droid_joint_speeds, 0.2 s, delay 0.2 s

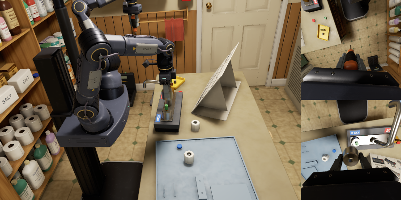R joints -10 24 22 100 -27 71 46, 412 -86 237, 0 0 -100, 6 100 0, 50. L joints -23 -28 -38 89 -37 105 45, 189 490 381, 0 -1 -100, -94 34 -1, 29. Torso joints 574. Base. Camera 489 -1052 867, -14 81 -57, 99 10 -10

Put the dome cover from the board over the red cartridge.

[-0.50, 0.41, 0.03, -0.54, -0.01, 0.27, 0.40, 0.63, 0.00, 0.00, 0.00, 0.00, 0.00, 0.00, 0.00, 1.00, 0.000, 0.000, 0.000, 0.00]
